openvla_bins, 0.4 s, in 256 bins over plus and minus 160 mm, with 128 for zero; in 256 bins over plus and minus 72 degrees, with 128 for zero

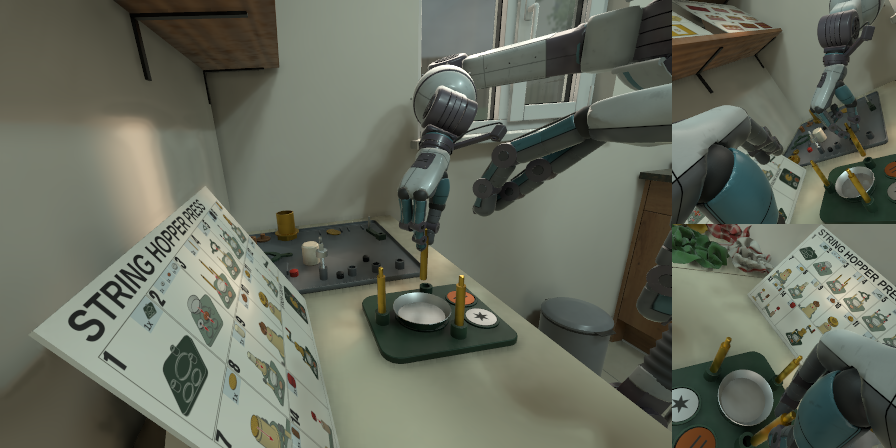R 167 28 576, 7 95 30, -74 25 -63, 2, tips 22 41 153, 25 70 155, 9 56 79. L 205 16 268, -20 76 61, 57 60 -56, 119, tips 21 14 152, 30 -130 154, 6 -130 154. Base. Camera 344, -7 -95 -30

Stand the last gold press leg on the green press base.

129 131 128 128 128 128 0 128 128 128 128 128 128 128 128 128 128 128 128 128 128 128 255 128 128 128 128 128 128 128 128 128 128 128 128
